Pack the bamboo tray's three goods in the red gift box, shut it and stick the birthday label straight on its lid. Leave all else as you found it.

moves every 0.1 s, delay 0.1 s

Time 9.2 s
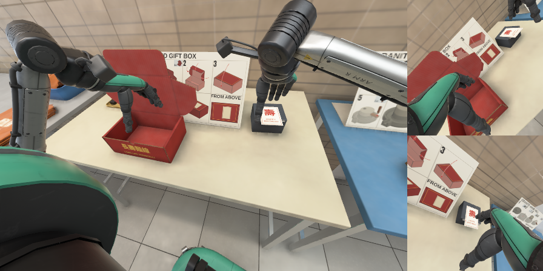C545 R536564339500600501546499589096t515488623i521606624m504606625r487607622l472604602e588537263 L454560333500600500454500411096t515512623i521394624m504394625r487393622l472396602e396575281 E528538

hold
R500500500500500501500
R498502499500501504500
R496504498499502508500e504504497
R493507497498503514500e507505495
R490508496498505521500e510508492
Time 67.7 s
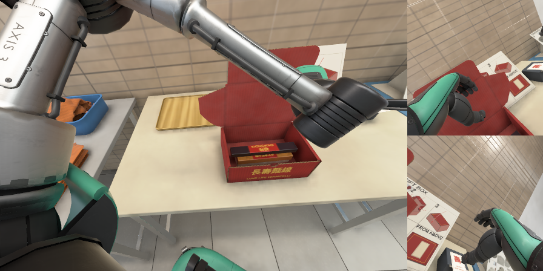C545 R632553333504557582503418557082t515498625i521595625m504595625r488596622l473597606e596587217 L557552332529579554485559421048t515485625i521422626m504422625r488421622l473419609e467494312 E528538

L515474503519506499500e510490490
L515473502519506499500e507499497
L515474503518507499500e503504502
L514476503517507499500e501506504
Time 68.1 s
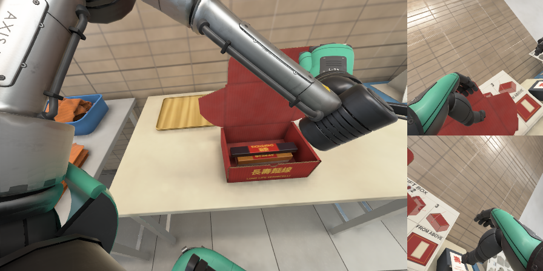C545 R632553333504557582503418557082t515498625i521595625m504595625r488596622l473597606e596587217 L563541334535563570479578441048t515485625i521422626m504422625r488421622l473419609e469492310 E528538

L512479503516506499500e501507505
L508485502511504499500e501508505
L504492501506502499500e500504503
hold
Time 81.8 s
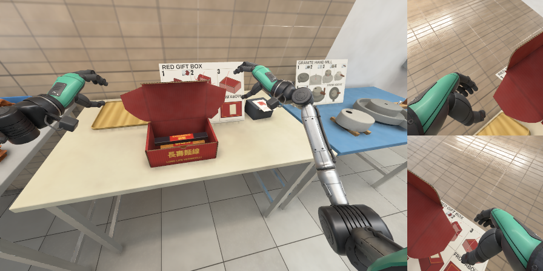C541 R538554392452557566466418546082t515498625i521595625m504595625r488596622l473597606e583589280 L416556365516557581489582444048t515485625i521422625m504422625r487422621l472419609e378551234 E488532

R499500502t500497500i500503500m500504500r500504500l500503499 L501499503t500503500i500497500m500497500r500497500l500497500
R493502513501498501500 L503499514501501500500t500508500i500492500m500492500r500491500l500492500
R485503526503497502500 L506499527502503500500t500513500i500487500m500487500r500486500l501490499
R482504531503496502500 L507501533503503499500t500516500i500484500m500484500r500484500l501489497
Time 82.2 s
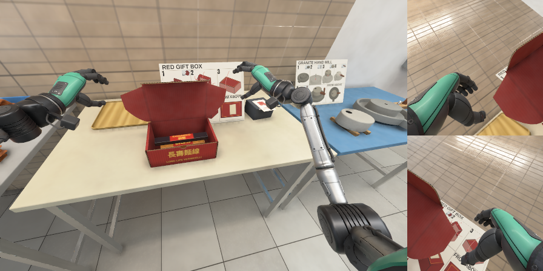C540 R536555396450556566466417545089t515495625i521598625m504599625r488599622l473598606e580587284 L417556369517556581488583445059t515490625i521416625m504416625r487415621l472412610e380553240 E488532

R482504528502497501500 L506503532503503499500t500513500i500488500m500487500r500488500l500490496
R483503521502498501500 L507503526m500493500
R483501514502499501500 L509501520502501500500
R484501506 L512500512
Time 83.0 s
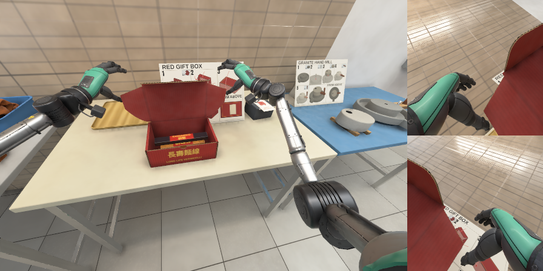C541 R523557406446553565466415541089t515495625i521599625m504599625r488600622l473598606e571584290 L424557383520553582487585449089t515505625i521401625m504401625r487401621l472401605e388558252 E488532

R495499489 L509499493
R497499488 L508500491
R498500487 L509500489499499500500
R498500486499501500500t502500500 L510499487t503499500
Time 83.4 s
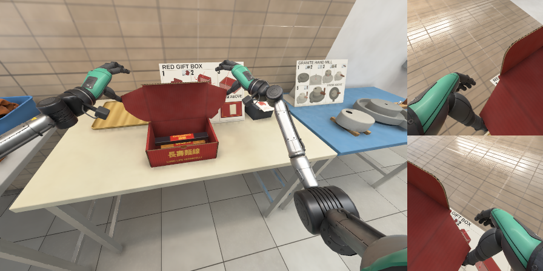C541 R521557402446553566466415541089t513495625i521599625m504599625r488600622l473598606e572587287 L427557381520553582487585449089t512506624i521401625m504401625r487401621l472401605e387558250 E488532

R497500485498502499500 L510499487499499500500t505499500e493492493
R496500484498502499500t505501500 L511500487498498500500t507498501e493491494
R494500483498502499500t507502500 L513499487498498500500t508497501e494490495
R493500484497502499500t508503501 L514499487497498499500t509497501e496492497
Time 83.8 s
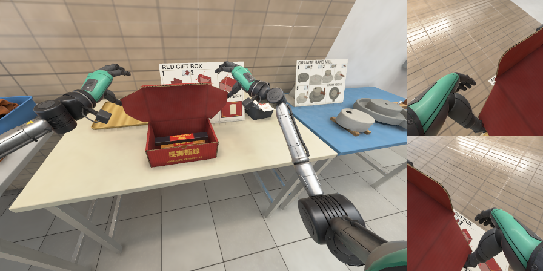C541 R521556396449555566465416543091t510493623i521598625m504599625r488600622l473598606e575590283 L430557375518555582487583446091t510508623i521402625m504401625r487401621l472401605e384555247 E488532

R492499485497503499500t509502501 L514499489497497500500t510496501e497492498
R491500487498503499500t508502501 L514499491497497500500t509497501e499494501
R490500488498503499500 L514498493498497500500t506497501e500494503
R488500489498504499500 L514499495498496500500
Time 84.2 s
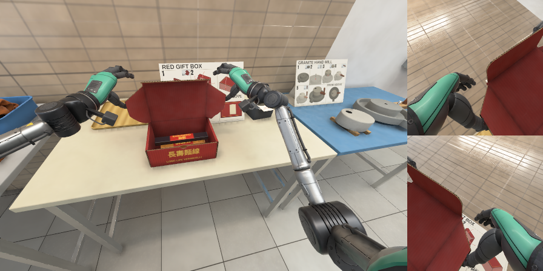C541 R518557390452558566465418546090t516494624i521598625m504599625r488600622l473598606e573592281 L435557371515558580489581443089t518505624i521402625m504401625r487401621l472401605e383552247 E488532

R488499491498504499500t504502501 L514499496498496500500
R492499494t503502501 L510499497498497500500t502499501
R497500498499501500500t502502501 Lt501500501
Rt501502501 Lt500500501
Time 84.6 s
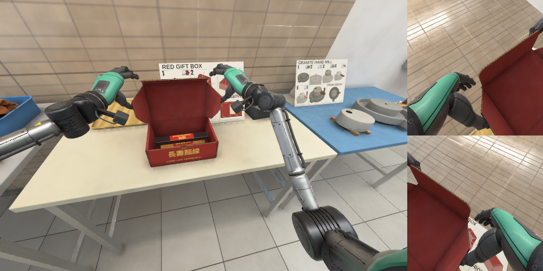C541 R515556387455560567466420549090t518495625i521598625m504599625r488600622l473598606e570594279 L440557370511560579491580441088t518504625i521402625m504401625r487401621l472401605e384551248 E488532

Rt500502500 Lt500499500
Lt500499500
R498500499t500501500 L502499500t500499499
R494499497499501500500 L507498499499499500500t500500499
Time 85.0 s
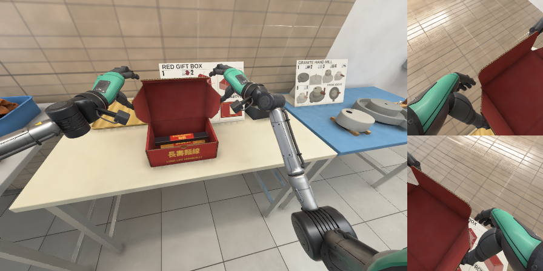C541 R515556387455560566466420550088t517496625i521598625m504599625r488600622l473598606e570594279 L440557370511560579491580440088t517504625i521402625m504401625r487401621l472401605e384551248 E488532

R489498495498502499500t501500500 L511498499498498500500t500500499
R486498495497503498500t500501500 L513498500497497500500
R485498496496503497500t500501500 L514499503495497501500t501500500
R485498498494503496500 L514498505492498501500
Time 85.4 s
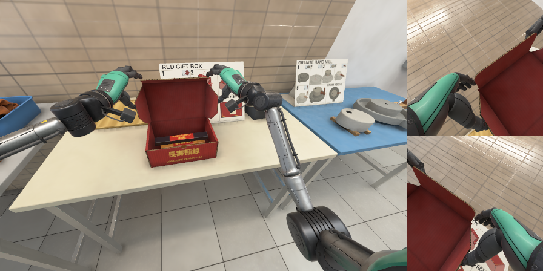C541 R511556385459563565466423553090t515495624i521598625m504599625r488600622l473598606e565595280 L444556370509563577493578438088t514505624i521402625m504401625r487401621l472401605e386550252 E488532

R485498501491503495500 L514499507489498501500
R485499502489503494500 L513500508487497502500t502500501
R486501502489502493500e493485518 L512501508487497502500t503499501
R490503501490501494500t503502501e501485516 L509503506488498501500
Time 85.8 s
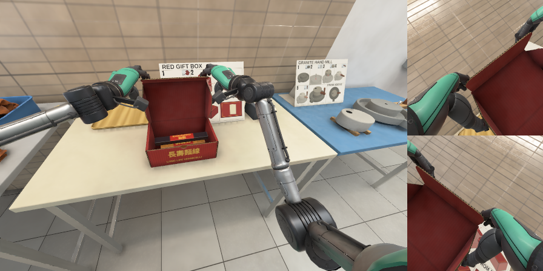C541 R505557386466574558463433564090t514494624i521598625m504599625r488600622l473598606e560590286 L449557373505574567494567426090t514506624i521402625m504401625r487401621l472401605e390543260 E488532

R495506501492501495500e505488512 L506506503490499501500
R498509499494501497500e504495505 L502510500493500500500
R500512498496501498500 L500512497496500500500
R502510494501500501500 L500509494502500499500
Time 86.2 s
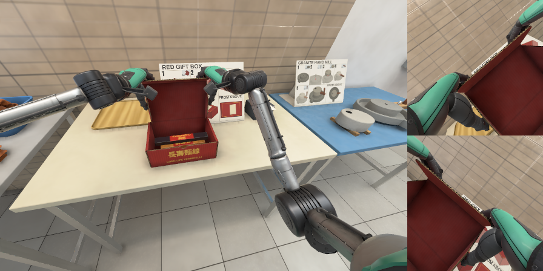C541 R503560385471582550460442571089t515495625i521598625m504599625r488600622l473598606e561588289 L451560374504582557494557418089t515506624i521401625m504401625r487401621l472401605e392541262 E488532

R502507490507499503500t503501500 L502506490507500500500e494508492
R503506486511499505500 L503506486512501500500
R503507484513498506500 L504506483515502500500
R504509483515497506500 L504508482516503500500
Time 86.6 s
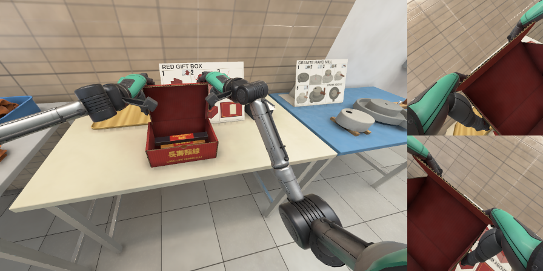C541 R504562381467575557462434565089t515495624i521599625m504599625r488600622l473598606e565595280 L452563370504575566493566425089t515506624i521401625m504401625r487401621l472401605e389547257 E488532

R504510483516497506500 L504509483517503501500
R503511484515498506500t502500500 L504510484516502501500t502498500
R503511485514498506500 L504510486515502501500
R503511486513498505500 L503510487515502501500t502498501
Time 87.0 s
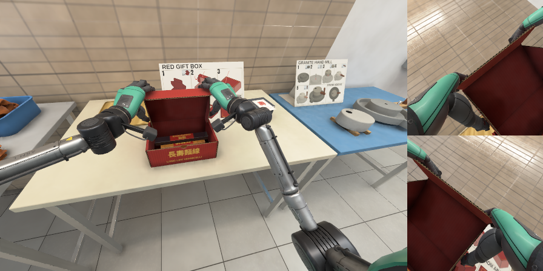C541 R505565375460559570465419548090t515495624i521600625m504599625r488600622l473598606e571601268 L453566363505559580489580441089t515505624i521401625m504401625r487401621l472401605e387557251 E488532

R502511488512498504500 L503509489513502501500e501518489
R501507493507499503500i500498501 L502506493508501500500e501509494
R500504498503500502500
Ri500497501
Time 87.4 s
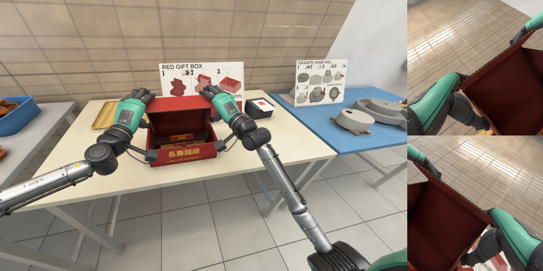C541 R506568372456547577468412536090t515495624i521601625m504599625r488600622l473598606e575602262 L454569360506547588487588454089t515505625i521401625m504401625r487401621l472401605e387562248 E488532

hold
Rt502500501i500496501
R502502500501497497500i500495501 L499500499501502503500t501498500
R506503497503493492500 L497502495501507508500
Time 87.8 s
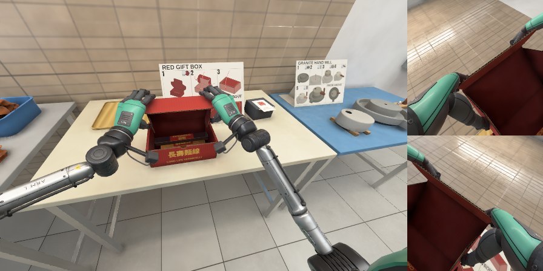C541 R506568371456547577469412536091t515494625i521600625m504599625r488600622l473598606e577601262 L454569360507547588487588454089t516505625i521401625m504401625r487401621l472401605e387562247 E488532

R510505493503490490500t501500500i500497501r500499500l499500500 L496504491499511510500
R511508488499490493500t500507501i500496501m500498500r500495500l500497501 L498505486496511507500
R510509484493491495500t500514502i500492502m500496500 L501507482492509502500t501499500
R508510480488492496500t500519502i500489502m500495500 L503509479487507499500
